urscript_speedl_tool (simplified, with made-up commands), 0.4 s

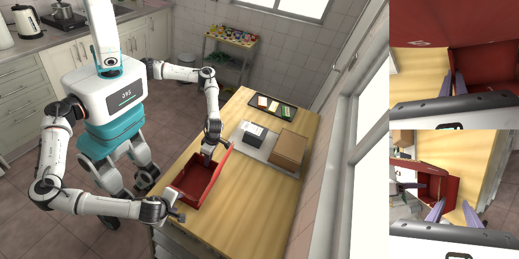R 1 841 449, 31 78 55, -39 63 -67, 54. L 141 888 694, 1 100 1, -49 1 -87, 9. Base. Camera 932, 6 69 72, 100 -8 0

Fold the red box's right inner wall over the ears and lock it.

right: speedl(in_tool([0.001, -0.049, 0.055, -0.17, 0.02, -0.01]), a=5)
right: rq_move(136)
left: speedl(in_tool([0.000, 0.000, 0.000, 0.00, 0.00, 0.00]), a=5)
left: rq_move(242)
set_base([0.000, 0.000, 0.000])
